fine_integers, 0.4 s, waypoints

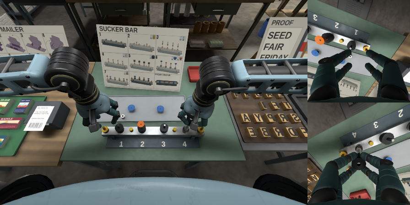R 322 -138 133, 0 0 -100, 39 92 0, 5, tips 19 -10 129, 19 11 129, -19 12 129, -19 -12 130. L 310 166 164, 0 1 -100, -32 95 0, 32, tips 18 24 131, 19 -24 131, -19 -25 131, -19 24 131. Base. Head 0 57. Camera 123 0 560, 54 0 -84, 0 -100 0
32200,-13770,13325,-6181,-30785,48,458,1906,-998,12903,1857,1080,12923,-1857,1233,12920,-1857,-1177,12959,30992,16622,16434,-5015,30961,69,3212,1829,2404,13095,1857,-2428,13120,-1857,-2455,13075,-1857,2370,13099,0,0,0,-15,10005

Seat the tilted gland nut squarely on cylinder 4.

30940,-13181,12397,-6058,-30804,50,24,1812,-445,12660,1857,6,12440,-1857,151,12434,-1857,77,12386,30980,16625,16437,-4984,30981,106,3244,1899,2486,13124,1857,-2417,13125,-1857,-2403,13032,-1857,2403,13107,-32,14,3,-39,10001
